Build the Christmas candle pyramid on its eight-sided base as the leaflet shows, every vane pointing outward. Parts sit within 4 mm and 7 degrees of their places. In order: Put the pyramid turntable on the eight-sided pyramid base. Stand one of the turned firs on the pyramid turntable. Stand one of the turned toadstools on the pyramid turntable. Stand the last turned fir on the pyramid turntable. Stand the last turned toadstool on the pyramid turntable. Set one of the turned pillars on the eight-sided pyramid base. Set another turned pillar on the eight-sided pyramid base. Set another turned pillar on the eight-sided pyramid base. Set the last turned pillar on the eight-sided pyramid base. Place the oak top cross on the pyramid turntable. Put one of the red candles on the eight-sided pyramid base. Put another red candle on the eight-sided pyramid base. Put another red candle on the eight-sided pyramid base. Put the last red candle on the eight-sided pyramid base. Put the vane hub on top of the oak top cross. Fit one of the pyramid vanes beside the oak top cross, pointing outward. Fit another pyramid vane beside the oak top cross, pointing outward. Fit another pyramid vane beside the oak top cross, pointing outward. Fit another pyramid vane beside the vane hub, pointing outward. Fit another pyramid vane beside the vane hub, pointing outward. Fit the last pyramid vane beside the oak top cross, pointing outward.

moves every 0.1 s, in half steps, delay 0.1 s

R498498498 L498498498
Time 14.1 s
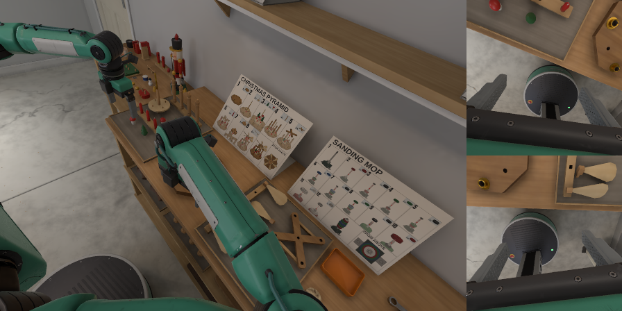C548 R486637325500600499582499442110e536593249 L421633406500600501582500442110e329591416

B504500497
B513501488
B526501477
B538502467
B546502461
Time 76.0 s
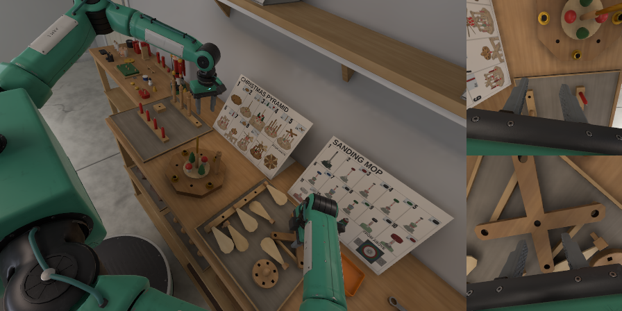C548 R581683317500600500495500400052e548610232 L492637424502600500411502455047e400570442

L450502599e455520519
L452506599e459522518
L452510599e463522516
L452512599e469522514
L452516599e473524513
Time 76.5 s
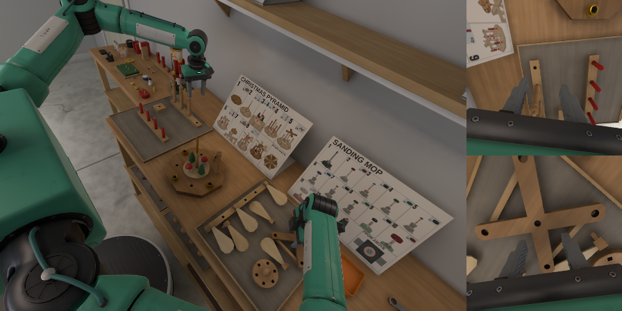C548 R581683317500600500495500400052e548610232 L480638452501600500411501455047e386574447

L457526592500500502500e481526509
L462534578e490524507
L475538549
L489534519
L496520502
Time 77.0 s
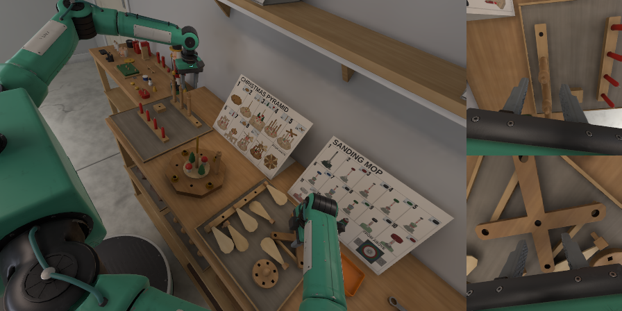C548 R581683318500600500495500400052e548610232 L470646474500600499411500455047e380580450

L498506498
hold
hold
L498512500
L498526500
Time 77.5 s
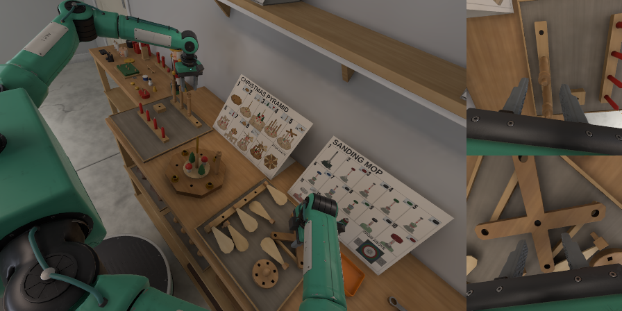C548 R581683317500600500495500400052e548610232 L470649474500600500411500455047e380582450

L496540500502498500500
L496544500
L498540498
L498530498
L498516498
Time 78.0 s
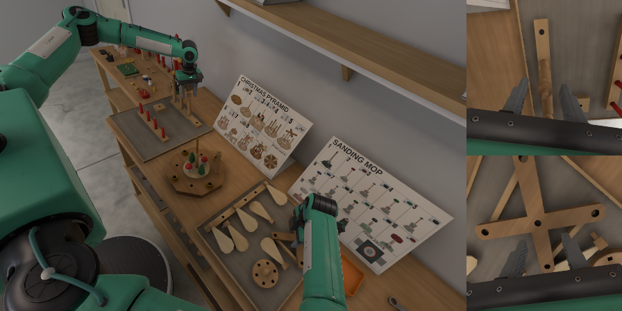C548 R581683318500600500495500400052e548610232 L470659474500600501411500454047e380586451

hold
hold
L498498500500500500460
L498498500500500500460
L498498498500500500460e506498498
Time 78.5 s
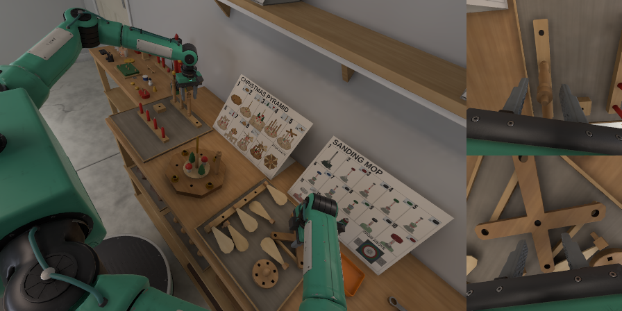C548 R581683317500600500495500400052e548610232 L470661474500600501411500454040e381587451

Le508496498
L498494500
L498484500
L498470498
L503454490
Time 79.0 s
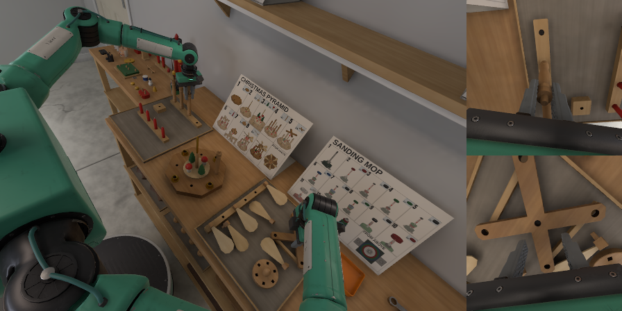C548 R581683317500600500495500400052e548610232 L470660474500600501411500454019e381586451

L507446476
L517454445e514476493
L529468417e525472489
L536480402e533478490
L538484398e537486490
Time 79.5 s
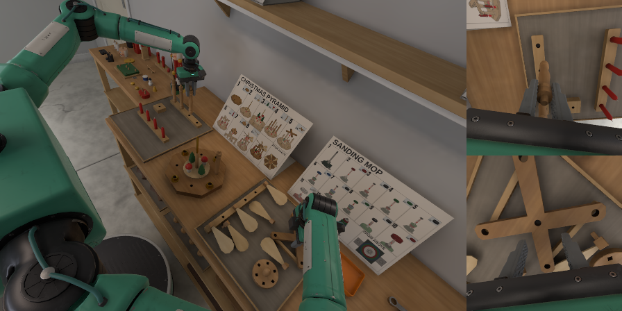C548 R581683318500600500495500400052e548610232 L474649464500600501411500454019e382580450

L536486398e541486488
L536486398e547482485
L538486398e551482483
L538486396e553484481
L534494396e555488479
